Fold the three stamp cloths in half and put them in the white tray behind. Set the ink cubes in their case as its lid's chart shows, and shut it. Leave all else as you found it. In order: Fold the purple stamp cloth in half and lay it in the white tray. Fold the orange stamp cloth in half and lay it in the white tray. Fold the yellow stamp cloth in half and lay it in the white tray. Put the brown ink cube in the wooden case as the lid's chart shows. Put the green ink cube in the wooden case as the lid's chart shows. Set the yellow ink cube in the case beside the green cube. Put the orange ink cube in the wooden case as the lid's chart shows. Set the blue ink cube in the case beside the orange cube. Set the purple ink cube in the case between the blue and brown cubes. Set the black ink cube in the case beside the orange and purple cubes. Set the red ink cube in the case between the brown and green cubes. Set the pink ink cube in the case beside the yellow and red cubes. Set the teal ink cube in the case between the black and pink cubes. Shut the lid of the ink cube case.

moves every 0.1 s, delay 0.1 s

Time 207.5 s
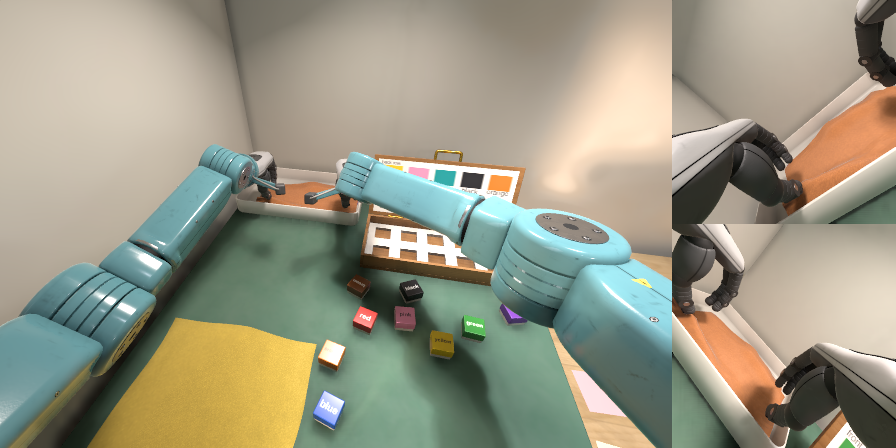C540 R507602394499594534498466594025t515526624i521567625m504567625e554557298 L461602402502593536494536407026t515474625i521433625m504433625e436572294 E500540

R499486499 L502486500499500500500
R499480498 L502480500
R498478498499500500500 L503478500498500500500
R498479499 L502478500498500500500
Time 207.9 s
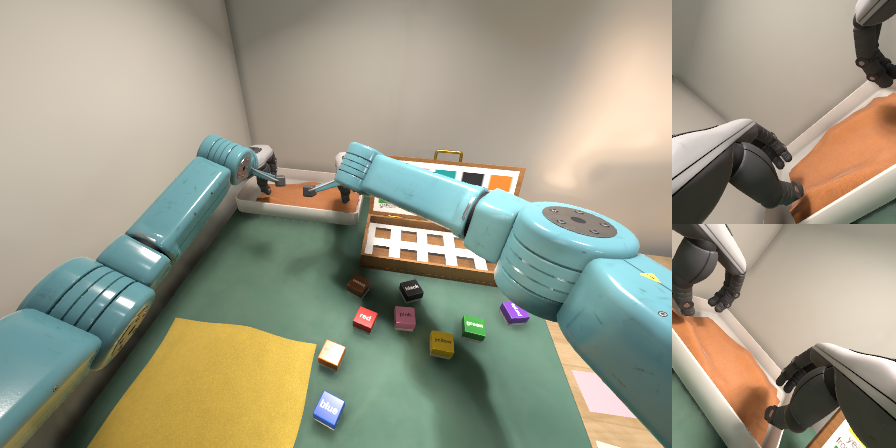C540 R506598393499594534497466594031t515524624i521569625m504569625e555555298 L462598402502594535494535406031t515476625i521430625m504431625e436570294 E500540

R498481499499500500500 L502481500498500500500
R499487499 L501488500
R500495500 L501495500
hold
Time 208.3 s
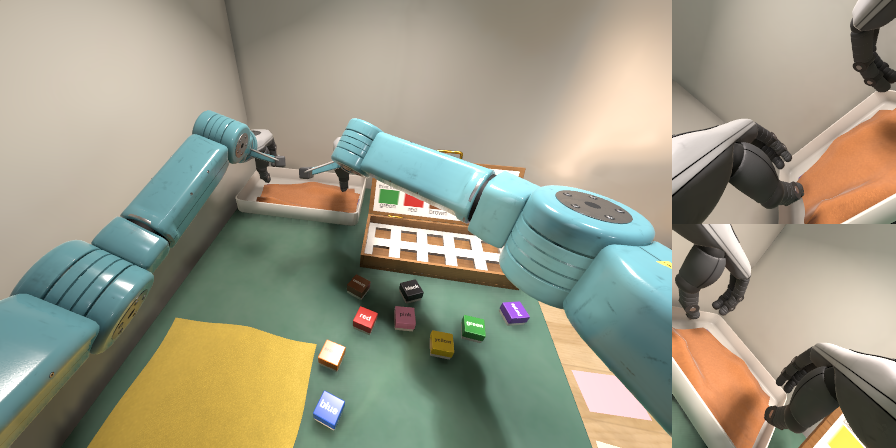C540 R505589393499594533497467594031t515524624i521570625m504570625e556551299 L463590402502595533494533406031t515477625i521430625m504430625e437566296 E500540

hold
hold
hold
Le508504499
Le514507498
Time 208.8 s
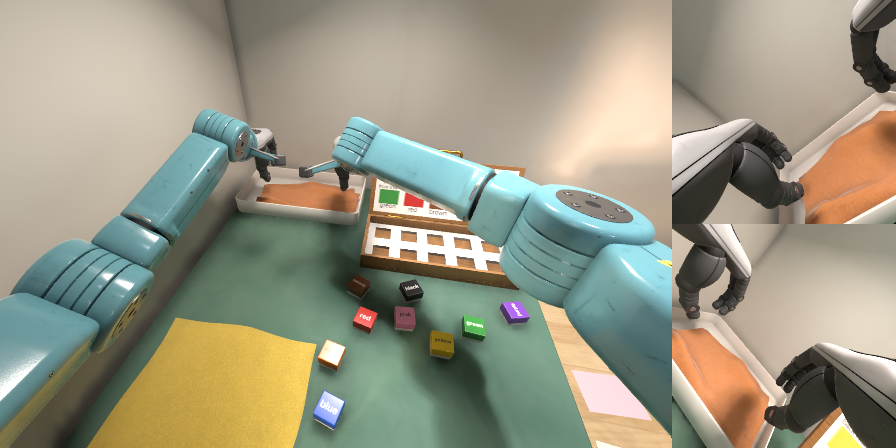C540 R505589393499594533497467594031t515524624i521570625m504570625e555551299 L463589402502595533494533406032t515477625i521430625m504430625e437566296 E500540

L501501500e516507498
Le515506498
Le515504498
Le515503498
